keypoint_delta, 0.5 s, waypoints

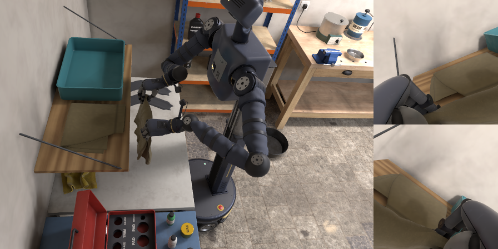R -79 997 1052, -35 93 -14, -91 -37 -17, 3, tips 15 33 125, 22 51 126, 5 51 128, -13 48 122, -27 49 109. L -45 999 863, -40 88 26, 91 37 17, 3, tips 15 -33 125, 21 -51 126, 2 -49 125, -13 -48 122, -27 -49 109. Base. Camera 2204, 10 73 68, 99 -13 0

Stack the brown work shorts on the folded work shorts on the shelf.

R502498500496498499504502501t504541480i496478489m501485492r500499499l500500500 L504498500496497500504500501t504459480i497523490m503510494r500501500l500500500 B523499455
